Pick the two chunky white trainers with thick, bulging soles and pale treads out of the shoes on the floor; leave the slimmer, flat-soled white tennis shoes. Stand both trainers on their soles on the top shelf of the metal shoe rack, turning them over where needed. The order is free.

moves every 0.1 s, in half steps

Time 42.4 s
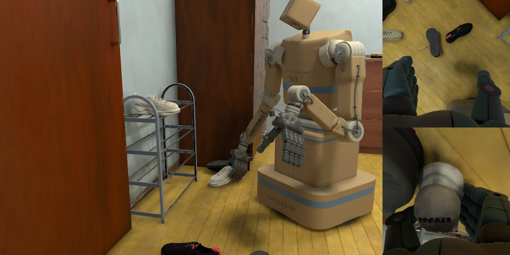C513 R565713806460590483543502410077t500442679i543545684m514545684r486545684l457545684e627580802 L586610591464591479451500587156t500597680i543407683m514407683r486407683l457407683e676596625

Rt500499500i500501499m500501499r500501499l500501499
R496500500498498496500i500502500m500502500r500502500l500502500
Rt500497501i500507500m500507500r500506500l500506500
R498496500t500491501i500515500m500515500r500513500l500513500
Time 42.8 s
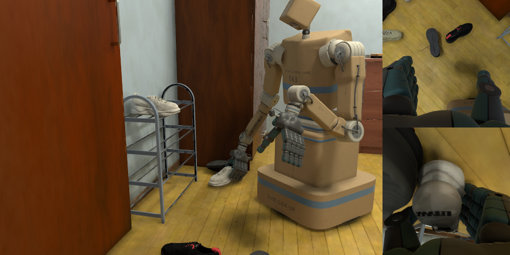C513 R565713806461590482544501410083t500440679i543549684m514549684r486549684l457549684e626580802 L586610591463591479451500587156t500597680i543407683m514407683r486407683l457407683e676596625

Rt500484501i500522499m500519500r500517500l500517500
Rt500483501i500520500m500519500r500518500l500518500
Rt500490501i500512500m500512500
Rt500497500
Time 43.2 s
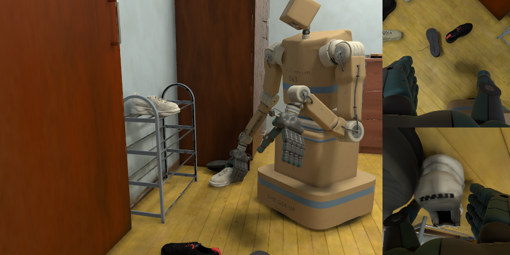C513 R565713806462591482545501410118t500425681i543569684m514569684r486569684l457569684e625580802 L586610591463591479451500587156t500597680i543407683m514407683r486407683l457407683e676596625

R498496500
R494494496502498498500
R486490493504494494500
R482488491504492492500
